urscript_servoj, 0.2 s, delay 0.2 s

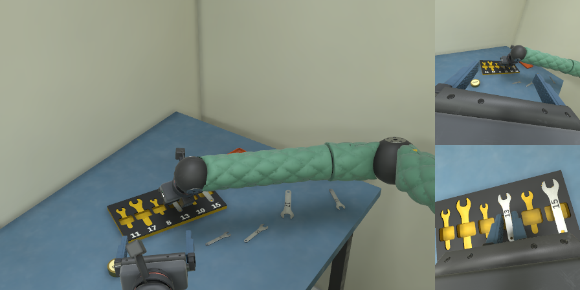R joints 65 46 -70 92 37 -80 -106, 949 -363 27, 52 -29 -80, -49 -87 0, 18. L joints 32 18 -24 127 -132 60 1, 724 -21 266, 58 -80 -15, -81 -59 4, 110. Torso joints 604. Camera 211 553 1003, 45 -69 -56, -84 -54 -2
servoj([1.1358, 0.8070, -1.2228, 1.6010, 0.6523, -1.4004, -1.8437]) # right
rq_move(214) # right
servoj([0.5507, 0.3109, -0.4193, 2.2109, -2.2973, 1.0431, 0.0159]) # left
rq_move(0) # left
set_torso([0.604])

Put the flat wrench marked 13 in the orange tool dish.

servoj([1.1341, 0.8063, -1.2233, 1.5992, 0.6517, -1.3985, -1.8436]) # right
rq_move(255) # right
